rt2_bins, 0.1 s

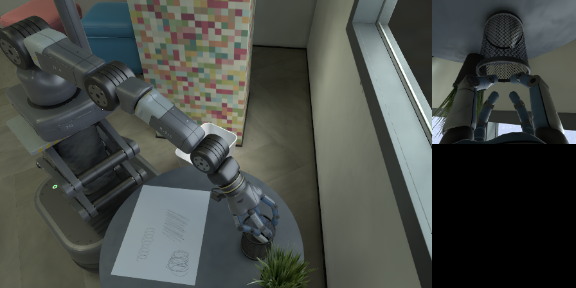R 687 152 598, 64 14 -76, 36 81 46, 32, tips 0 -23 123, 23 0 123, 0 22 123, -22 0 123. Camera 857 -174 1247, -49 49 -72, 72 70 -2

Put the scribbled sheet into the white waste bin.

0 124 127 135 127 132 129 190 128 128 128 128 128 128 128 128 128 128 128 128
